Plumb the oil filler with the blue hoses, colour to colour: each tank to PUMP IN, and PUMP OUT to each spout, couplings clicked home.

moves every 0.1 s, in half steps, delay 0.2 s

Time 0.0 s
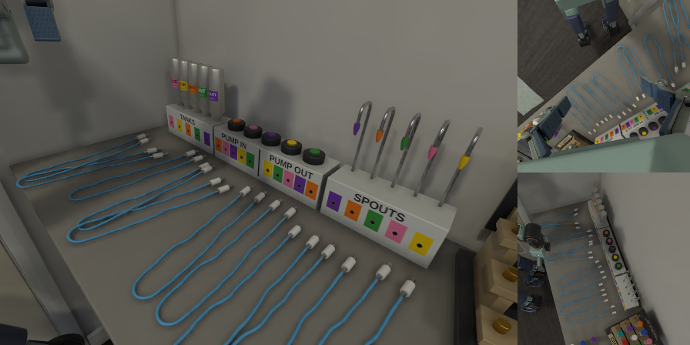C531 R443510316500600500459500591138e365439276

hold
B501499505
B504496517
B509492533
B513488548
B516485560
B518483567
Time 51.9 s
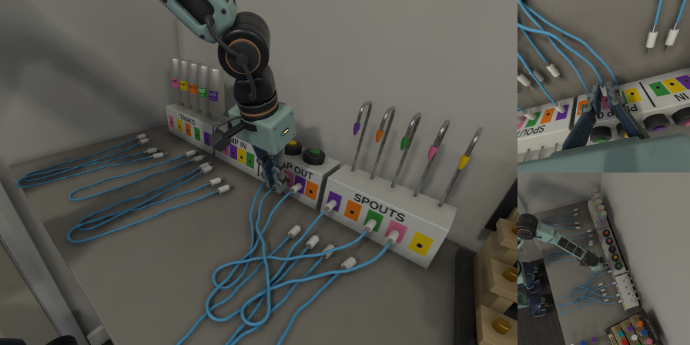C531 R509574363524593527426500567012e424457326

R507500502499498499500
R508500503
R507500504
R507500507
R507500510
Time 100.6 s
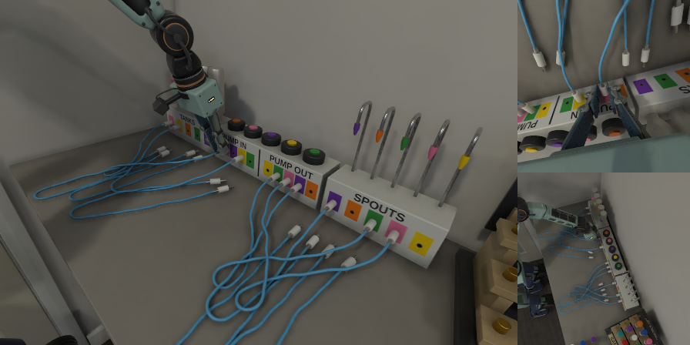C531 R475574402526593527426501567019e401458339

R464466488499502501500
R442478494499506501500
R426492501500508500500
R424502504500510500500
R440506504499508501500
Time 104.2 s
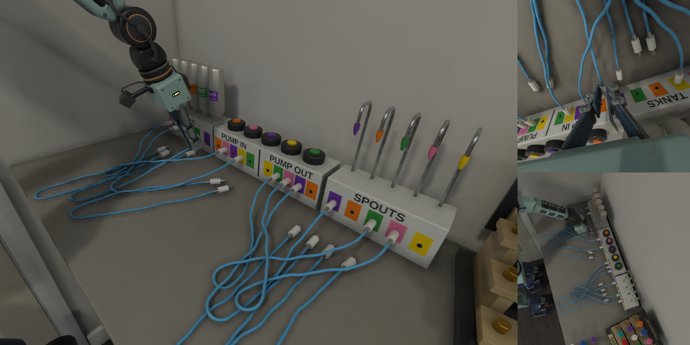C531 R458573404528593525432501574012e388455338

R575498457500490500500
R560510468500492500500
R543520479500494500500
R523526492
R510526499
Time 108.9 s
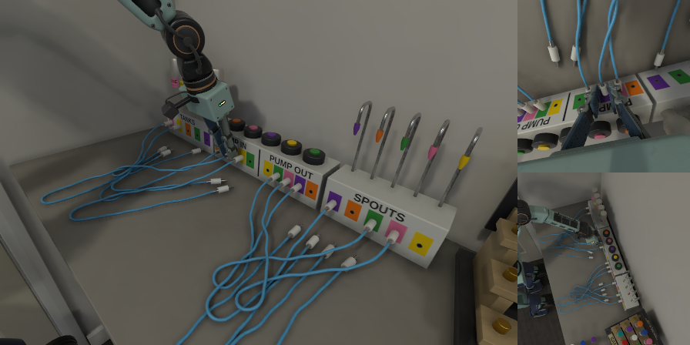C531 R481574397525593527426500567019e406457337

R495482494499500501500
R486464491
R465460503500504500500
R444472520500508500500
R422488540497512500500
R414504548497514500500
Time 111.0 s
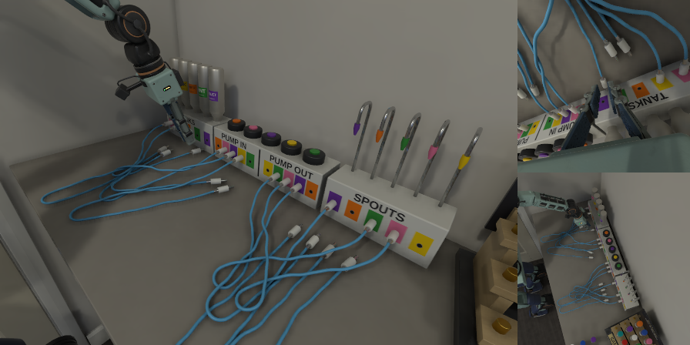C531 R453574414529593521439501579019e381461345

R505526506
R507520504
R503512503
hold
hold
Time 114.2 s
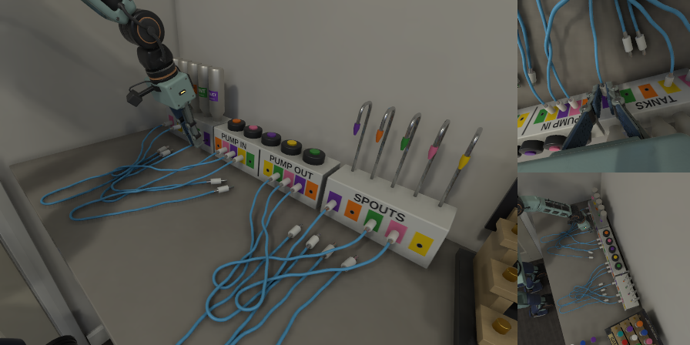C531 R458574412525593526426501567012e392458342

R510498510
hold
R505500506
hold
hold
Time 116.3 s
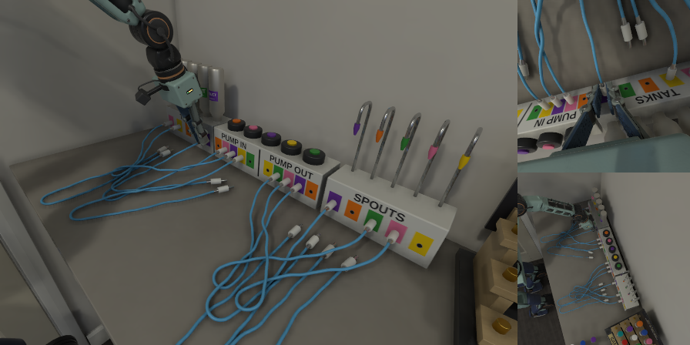C531 R461574415525593526426501567012e393460344

hold
hold
R500500500
hold
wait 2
R500500500500500500510
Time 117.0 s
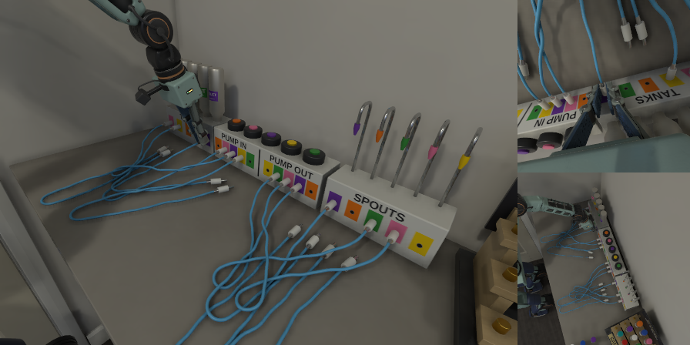C531 R461574415525593526426501567012e393460344

R500500500500500500507
hold
hold
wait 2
R495486494
R488470490499498501500
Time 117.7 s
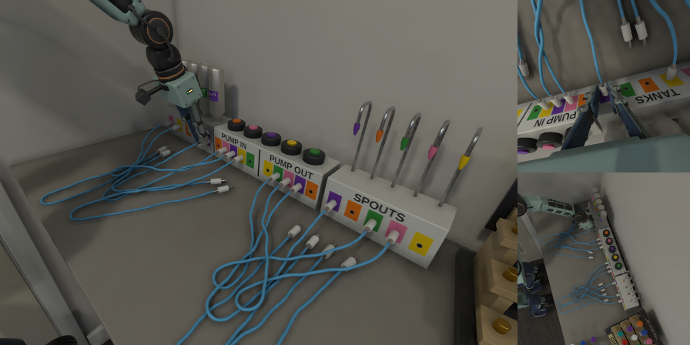C531 R461574416525593526426501567019e393460344

R472462491500494500500
R453468497500488500500
R429484506500478500500
R418500512500472500500
R416510513500470500500
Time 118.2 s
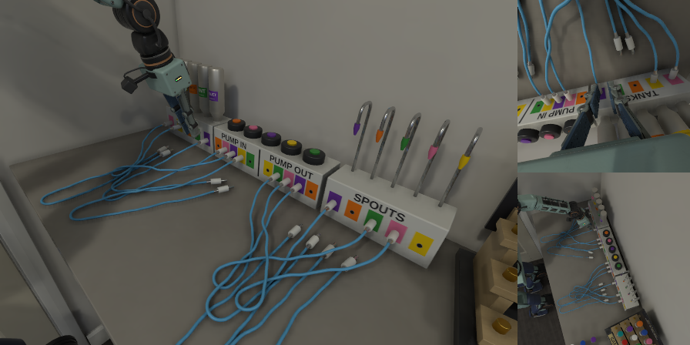C531 R453567414523593528421501562019e390456339

R423510512500474500500
R445506508501480501500
R463504505501486501500
R483502502
hold
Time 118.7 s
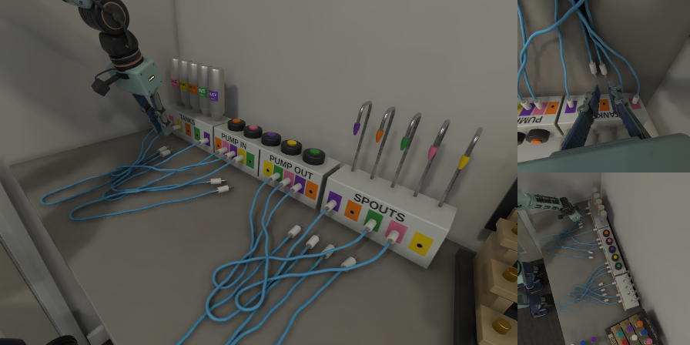C531 R434569417516593533409500542019e386452334

hold
hold
R504512507
R508526514
R511542517
R511548517
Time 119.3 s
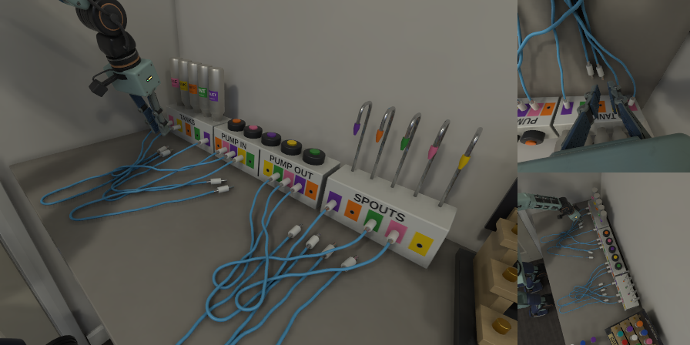C531 R433570418515593533409500541020e387452334

R508546514
R504534510
R499518499
R493508487500500500507
R496502484
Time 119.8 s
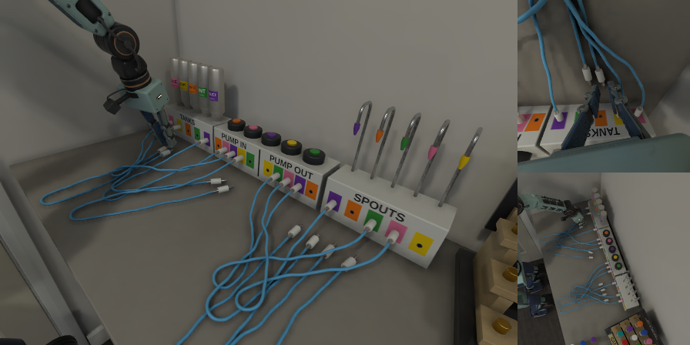C531 R435581422515593533409500541019e390458342

R499500484500500500504
R496500482
R491500479500500500495
R486500480
R485500484
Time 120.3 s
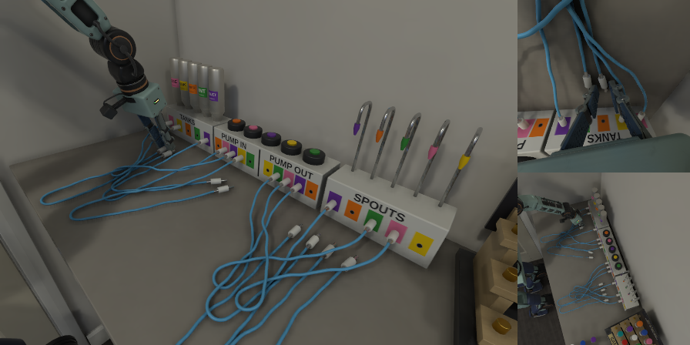C531 R434582418515593533409500541024e390457340

R490500490
hold
R500500500
hold
hold
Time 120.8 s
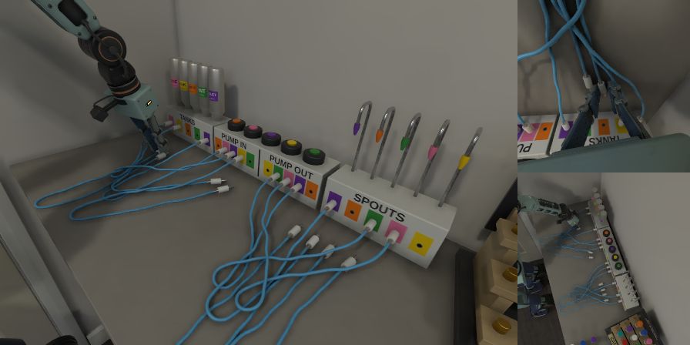C531 R432582415515593533409500541019e389455338

hold
R499500493
R498500486
hold
hold
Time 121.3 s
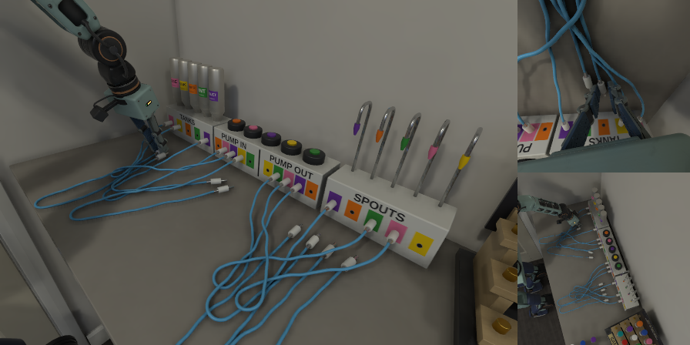C531 R432582414515593533409500541019e389455337

hold
R501500499500500500481
hold
R500500500
hold
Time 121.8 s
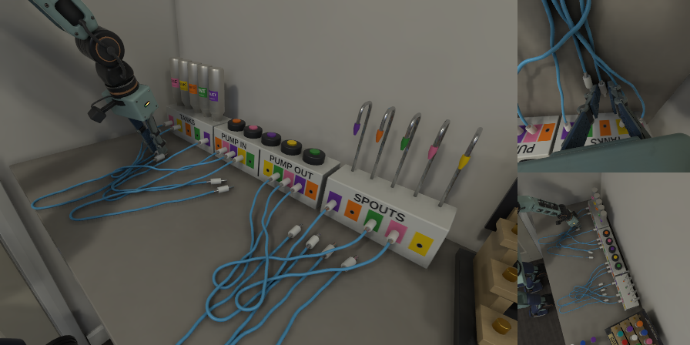C531 R431582413515593533409500541017e389454337

hold
hold
hold
hold
R499484499
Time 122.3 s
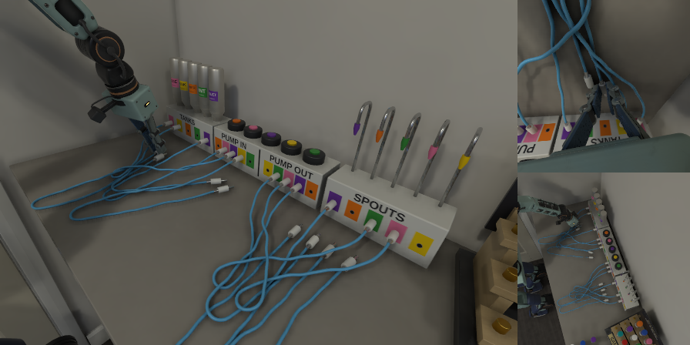C531 R431582413515593533409500541012e389454337

R500468500500502500500
R505454509500508500500e471492489
R512454522500516500500e465500500
R517470533499526501500
R526490539499530499500
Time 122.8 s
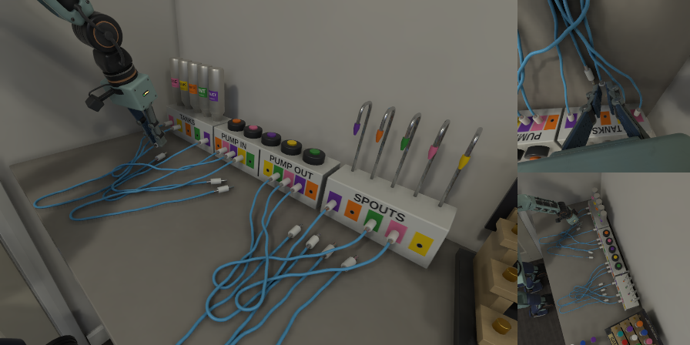C531 R432574414516593533411500545012e386453334

R529502542499530499500
R527506540500528500500
R524508535501518499500
R522508526
R512504513
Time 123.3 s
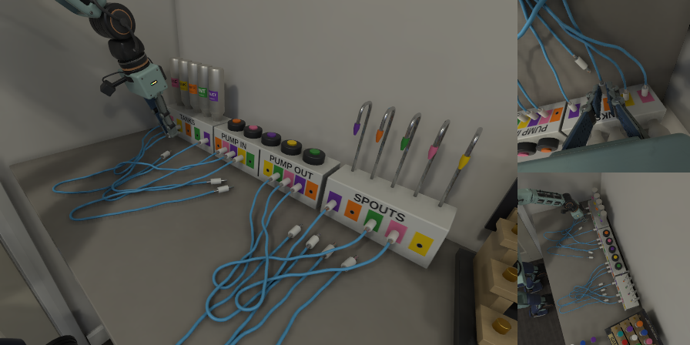C531 R439573424524593526425500566012e379460344

hold
R500500500
hold
hold
hold
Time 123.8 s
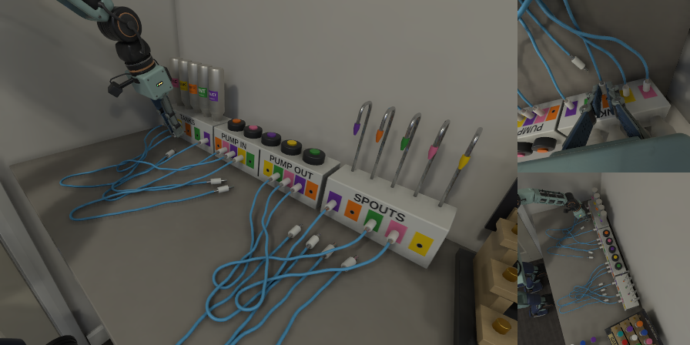C531 R441574427525593527426501567012e380463347

hold
hold
hold
hold
hold
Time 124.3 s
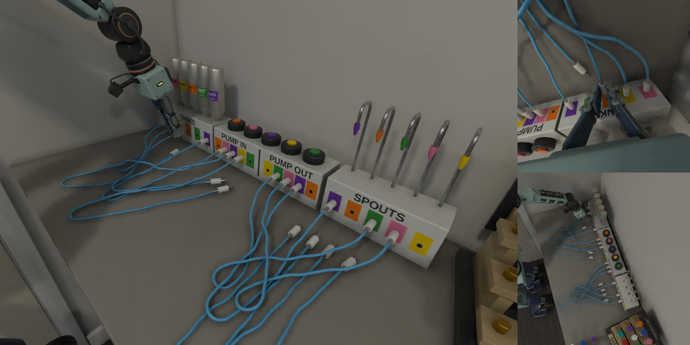C531 R441574427525593527426501567012e380463347

hold
hold
hold
hold
hold
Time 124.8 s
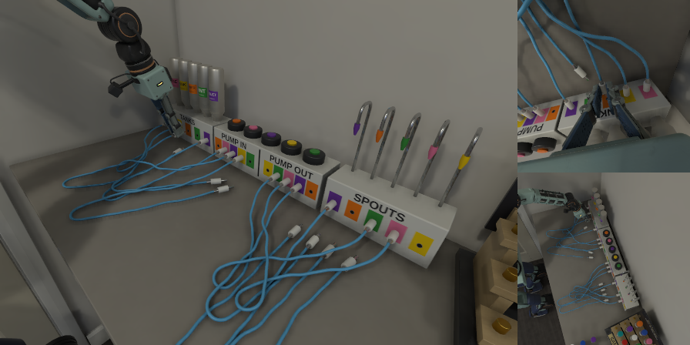C531 R441574427525593527426501567012e380463347

hold
hold
hold
hold
hold
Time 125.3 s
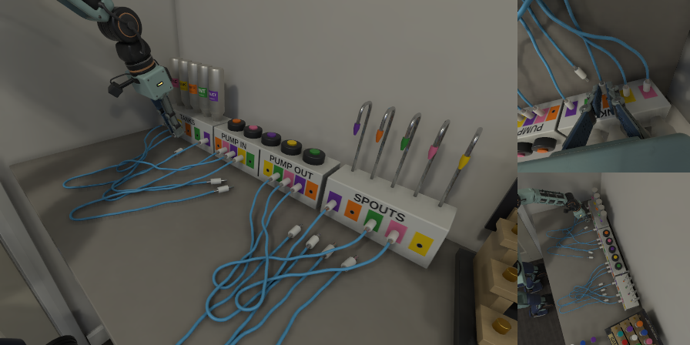C531 R441574427525593527426501567012e380463347

R500498503499500501500
R503496506
R507498510
R510500510
R510500510
R508500512
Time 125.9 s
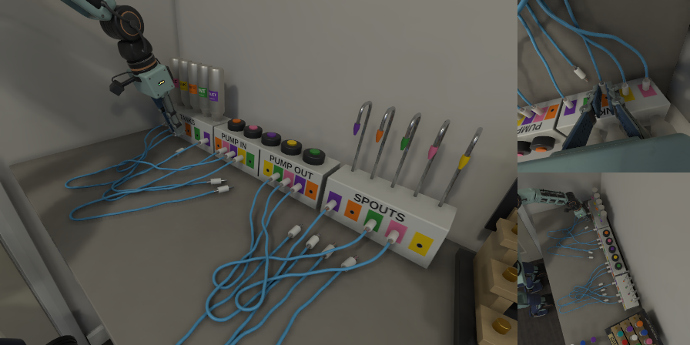C531 R442573428524593526426501567012e381464348

R507500510
R510500510
hold
hold
hold
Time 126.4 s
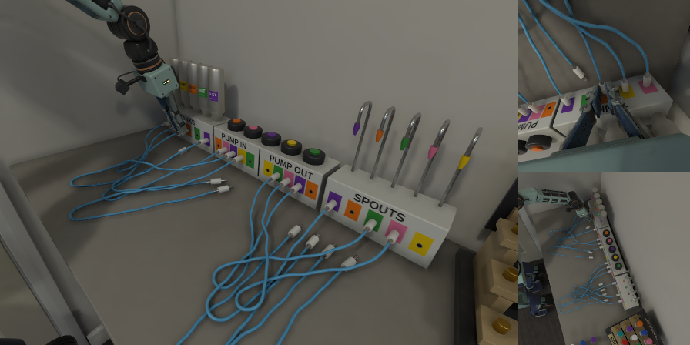C531 R444573430524594525426501567012e382465350

hold
hold
hold
hold
R503498503
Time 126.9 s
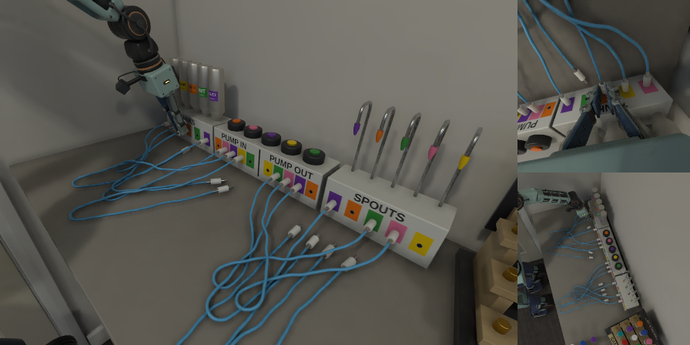C531 R444573430524594525426501567012e382465350

R500498500
hold
R500498500
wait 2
R500498500500502500510
R500498500500502500507
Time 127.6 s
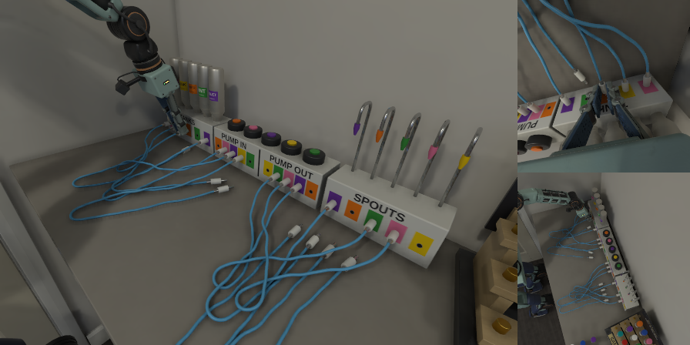C531 R444573430524594526426501567012e382465349

hold
hold
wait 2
R497502497
R495504494501498499500
R493504493
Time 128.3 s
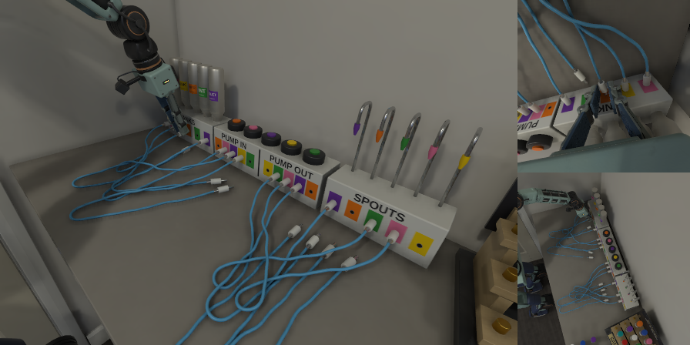C531 R444573430524594526426501567019e382465349

R493504493501500499500
R496502496
hold
hold
R500500500500500500481
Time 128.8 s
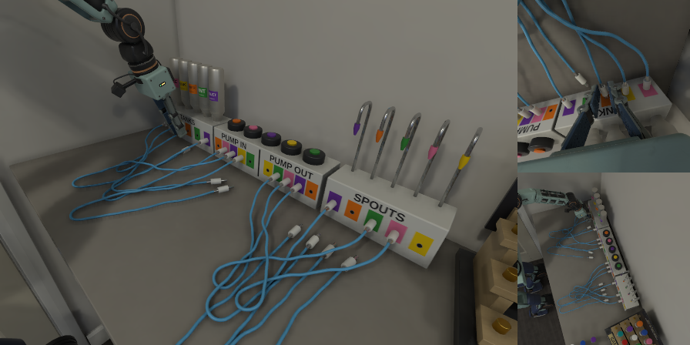C531 R442574428525593527426501567019e381464348

hold
hold
hold
hold
R500500500
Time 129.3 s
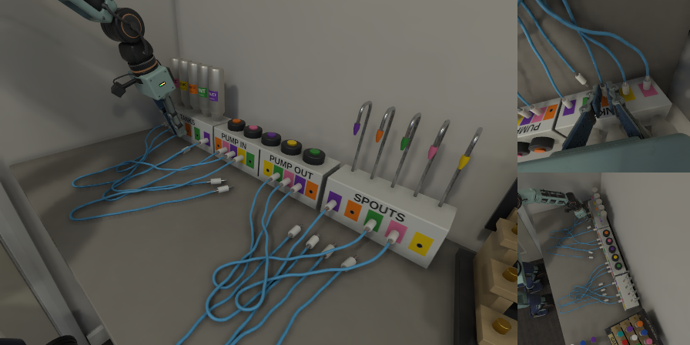C531 R442574428525593527426501567013e381464348

hold
hold
R511498512501500499500
R521498522503500497500
R526496530506500497500
R527494532509500495500
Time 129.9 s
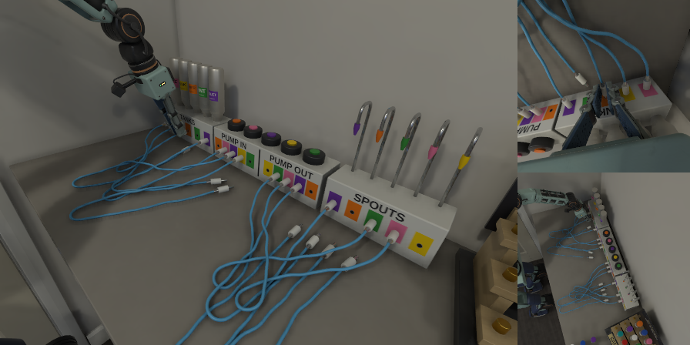C531 R442574428525593527426501567012e381464348

R530494535
R532494536510500490500
hold
R525498526
R511500512507500496500
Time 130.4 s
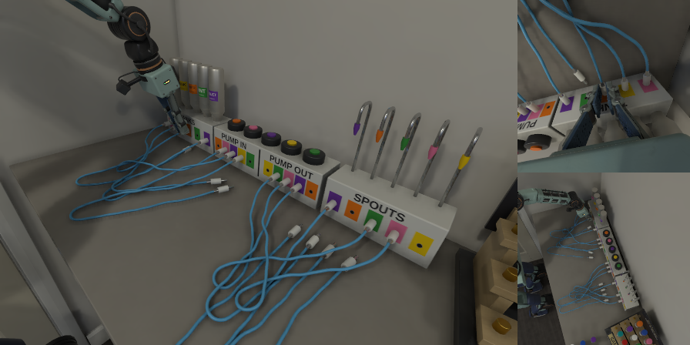C531 R444573430525593526426501567012e383466350

R499504499503500500500
R496504496
hold
hold
R500500500500500500500
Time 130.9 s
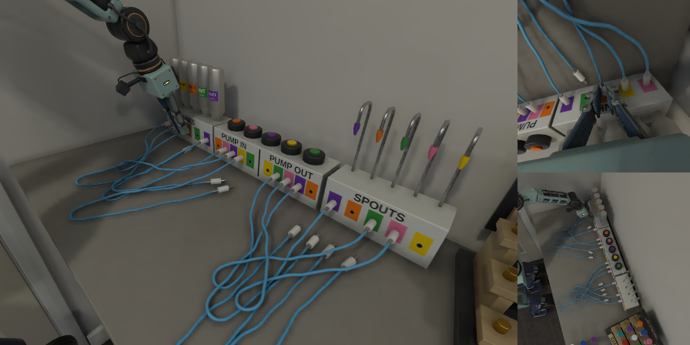C531 R444573430525593528426500567012e383465349

hold
hold
hold
R500500500
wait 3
R500500500500500500510
R500500500500500500507
hold
hold
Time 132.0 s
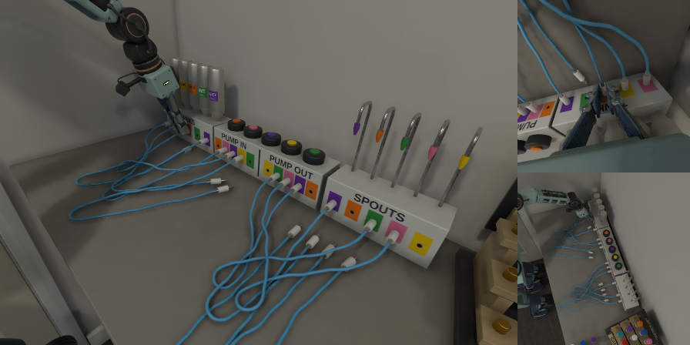C531 R444573430525593528426500567014e382465349

hold
hold
R495488494499500501500
R492476486499498501500
R495472466500490500500
R504480449500480500500
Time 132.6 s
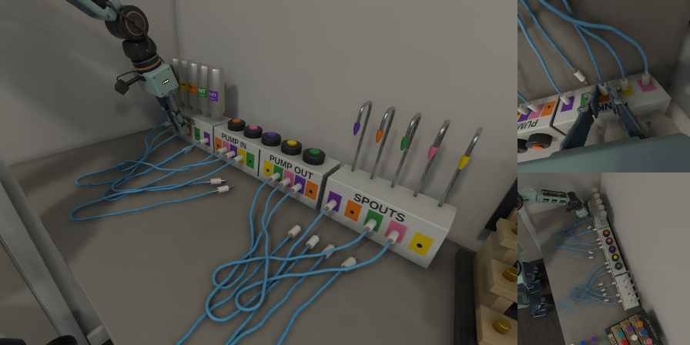C531 R443572430525593527425500567019e382464348

R512492439500474500500
R516502441500474500500
R511506454499480499500
R508502471499488501500
R502502487499494501500
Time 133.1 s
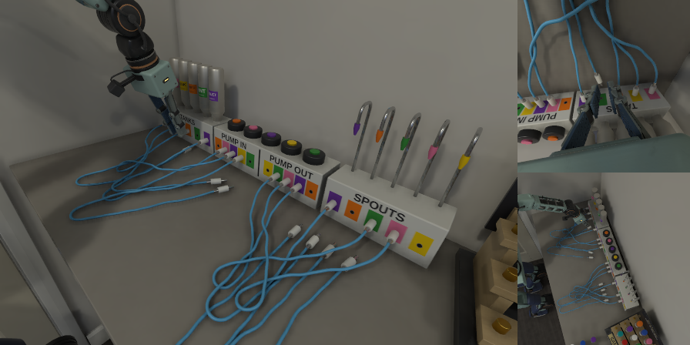C531 R445569415519593532414500551019e389454336

hold
hold
hold
R504510502
R505522506
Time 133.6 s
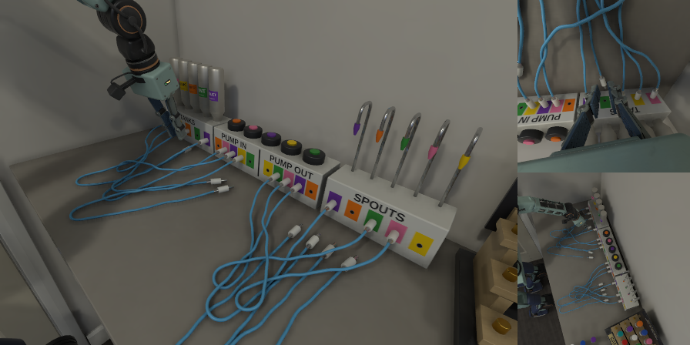C531 R446569413518593532412500547019e391452333

R508534512
R510540513500498500500
R510540513
R507532510
R503524509
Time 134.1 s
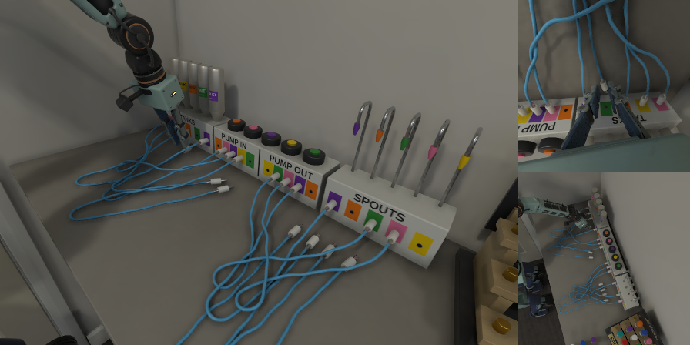C531 R448577415517593532412500547019e394456338

R503520506
hold
R501502501
R500500500500500500481
hold
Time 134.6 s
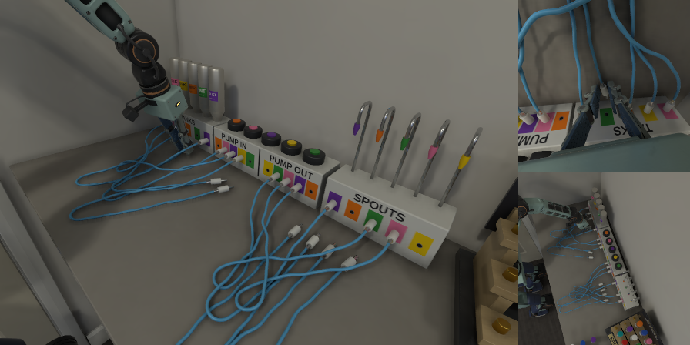C531 R449582417517593532412500547019e397459342

R500500500
hold
hold
hold
hold
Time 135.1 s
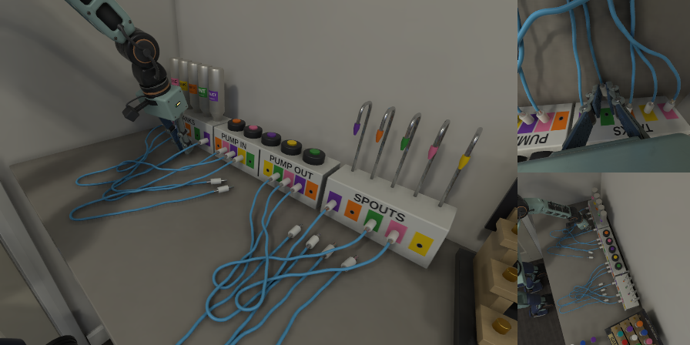C531 R449582417517593532412500547013e397459342

hold
R499486499
R497470497
R495450494
R502442490500502500500
R523450475500510500500
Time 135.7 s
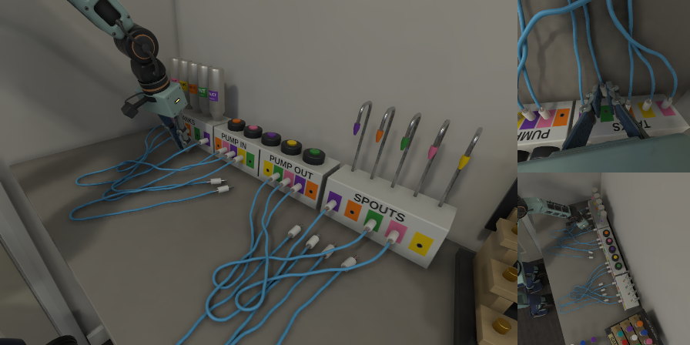C531 R448579417517593532412500547012e396458341

R548466460500520500500e492488483
R564486454499526501500
R568498452497526500500
R558512462499522499500
R542522474499516499500
